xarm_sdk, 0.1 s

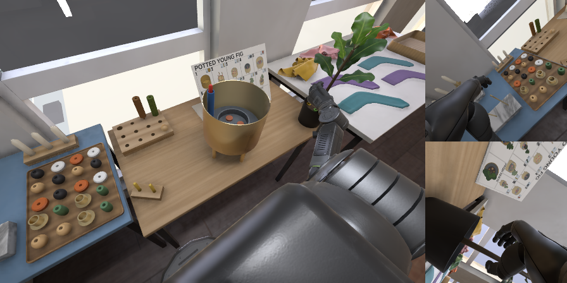R 286 -821 186, 11 -98 -17, 99 11 0, 40, tips 15 19 124, 21 74 125, 4 74 125, -12 75 121, -28 77 110. L 371 402 339, 0 0 -100, -97 26 0, 96, tips 14 31 112, 21 -124 112, 4 -125 113, -13 -125 110, -29 -121 89. Base. Head -36 52. Camera 62 -44 679, 48 -36 -80, -59 -81 1
right.set_servo_cartesian([285.5, -821.2, 185.5, -179.0, 80.3, 97.6])
right.set_gripper_position(351)
right.move_thumb(15.0, 19.3, 124.5)
right.move_index(21.0, 74.1, 125.1)
right.move_middle(3.7, 73.9, 125.2)
right.move_ring(-12.3, 75.3, 121.4)
right.move_little(-27.7, 76.9, 109.6)
left.set_servo_cartesian([370.8, 402.1, 339.5, 179.9, -0.2, -104.8])
left.set_gripper_position(850)
left.move_thumb(14.5, 30.8, 112.4)
left.move_index(21.3, -124.0, 112.0)
left.move_middle(4.4, -124.6, 113.3)
left.move_ring(-12.7, -125.1, 109.9)
left.move_little(-29.3, -120.6, 88.7)
base.move(0.0, 0.0, 0.0)
head.move(-36.0, 51.8)

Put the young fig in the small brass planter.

right.set_servo_cartesian([287.2, -820.9, 184.3, -179.1, 80.2, 97.5])
right.set_gripper_position(352)
right.move_thumb(15.1, 19.6, 124.6)
right.move_index(21.0, 74.5, 125.2)
right.move_middle(3.7, 73.1, 124.8)
right.move_ring(-12.3, 75.1, 121.4)
right.move_little(-27.6, 76.8, 109.5)
left.set_servo_cartesian([371.0, 401.9, 339.5, 179.9, -0.2, -104.8])
left.move_thumb(14.5, 30.9, 112.4)
left.move_index(21.2, -124.3, 111.2)
left.move_little(-29.2, -121.0, 88.4)
base.move(0.1, -0.1, 0.0)
head.move(-35.9, 51.8)
